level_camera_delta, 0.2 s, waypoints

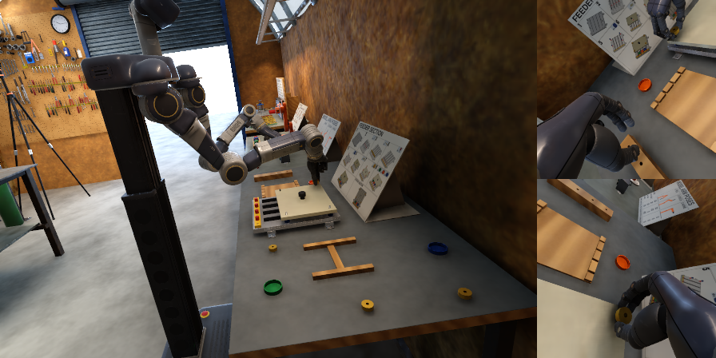R 134 438 1167, 2 100 -2, 20 1 98, 18, tips 15 30 124, 23 62 125, 6 63 125, -10 43 56, -22 42 51. L -20 376 1446, 0 100 0, -96 0 29, 27, tips 15 -26 124, 24 -68 126, 6 -68 125, -10 -41 66, -21 -39 59. Base. Camera 519, -5 33 94, 99 14 0

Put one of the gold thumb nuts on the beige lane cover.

R500507499500501500485t501510497i499496499m500496499r500499501l501499501 L501500500500500500499t500500500i500500500m500500500r500500499l500500500 B500500500
